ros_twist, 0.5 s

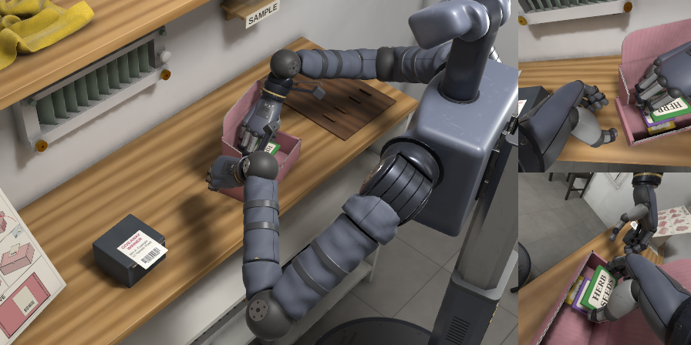R 471 -17 960, 5 1 -100, -4 100 0, 79, tips 16 0 125, 21 93 125, 4 94 125, -13 93 122, -27 89 109. L 468 112 976, 2 -47 -88, -99 -12 4, 47, tips 15 -16 124, 21 -78 125, 4 -78 125, -13 -78 122, -27 -80 109. Base. Camera -165 1223 2268, 33 -63 -70, -87 -50 5

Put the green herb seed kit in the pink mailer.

right_twist: {linear: {x: 0.004, y: 0.000, z: -0.103}, angular: {x: 0.01, y: 0.06, z: 0.02}}
right_gripper: {position: 0.064}
right_thumb: {thumb_x: 0.000, thumb_y: 0.000, thumb_z: 0.000}
right_index: {index_x: 0.000, index_y: 0.000, index_z: 0.000}
right_middle: {middle_x: 0.000, middle_y: 0.000, middle_z: 0.000}
right_ring: {ring_x: 0.000, ring_y: 0.000, ring_z: 0.000}
right_little: {little_x: 0.000, little_y: 0.000, little_z: 0.000}
left_twist: {linear: {x: 0.000, y: 0.000, z: 0.000}, angular: {x: 0.00, y: 0.00, z: 0.00}}
left_gripper: {position: 0.047}
left_thumb: {thumb_x: 0.000, thumb_y: 0.000, thumb_z: 0.000}
left_index: {index_x: 0.000, index_y: 0.000, index_z: 0.000}
left_middle: {middle_x: 0.000, middle_y: 0.000, middle_z: 0.000}
left_ring: {ring_x: 0.000, ring_y: 0.000, ring_z: 0.000}
left_little: {little_x: 0.000, little_y: 0.000, little_z: 0.000}
cmd_vel: {linear: {x: 0.000, y: 0.000}, angular: {z: 0.000}}
